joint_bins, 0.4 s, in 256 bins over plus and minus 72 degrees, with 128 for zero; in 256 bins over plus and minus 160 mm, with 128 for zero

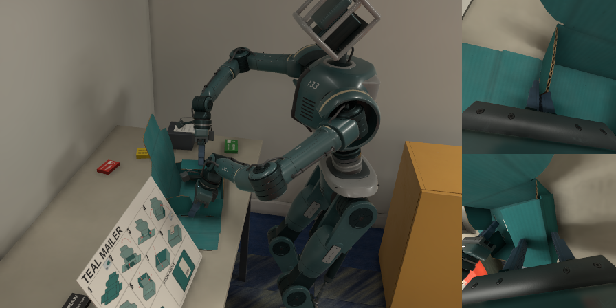R joints 83 41 -103 99 95 -53 58, 462 -94 91, 3 40 -91, -6 -91 -40, 51. L joints 70 34 -101 99 45 -64 76, 499 120 18, 41 -3 -91, -6 -100 1, 3. Torso joints 428. Base. Camera 499 1432 986, -8 -87 -49, -100 8 3

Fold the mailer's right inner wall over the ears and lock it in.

128 128 128 128 127 128 128 104 128 128 128 128 129 127 128 31 128 128 128 128
